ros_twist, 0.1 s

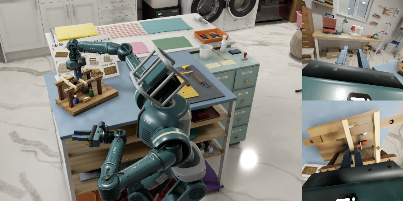R 431 -553 172, -5 7 -100, 84 54 0, 11. L 455 13 186, 97 -26 0, -26 -97 -1, 30. Base. Camera 357 1332 1225, -16 -82 -55, -98 19 0

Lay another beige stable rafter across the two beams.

right_twist: {linear: {x: 0.000, y: 0.000, z: 0.000}, angular: {x: 0.00, y: 0.00, z: 0.00}}
right_gripper: {position: 0.026}
left_twist: {linear: {x: 0.000, y: 0.000, z: 0.000}, angular: {x: 0.00, y: 0.00, z: 0.00}}
left_gripper: {position: 0.030}
cmd_vel: {linear: {x: 0.000, y: 0.000}, angular: {z: 0.00}}
